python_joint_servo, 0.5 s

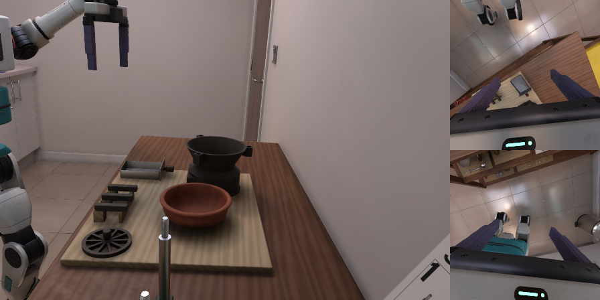R joints 125 36 -83 121 -51 98 -91, 283 -114 298, 0 0 -100, 0 -100 0, 128. L joints 133 33 -113 84 -55 97 -134, 469 195 318, 0 0 -100, 0 100 0, 128. Torso joints 373. Base. Camera 1191 -657 436, -34 88 -32, 92 38 7
right.servo_j([2.189, 0.635, -1.449, 2.104, -0.886, 1.712, -1.590])
right.gripper.move(0.128)
left.servo_j([2.330, 0.581, -1.967, 1.468, -0.966, 1.698, -2.343])
left.gripper.move(0.128)
torso.move(0.373)
base.move(0.000, 0.000, 0.000)

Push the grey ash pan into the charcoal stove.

right.servo_j([2.183, 0.636, -1.453, 2.097, -0.893, 1.713, -1.599])
left.servo_j([2.322, 0.573, -1.969, 1.454, -0.967, 1.698, -2.350])
base.move(0.024, 0.000, -0.024)
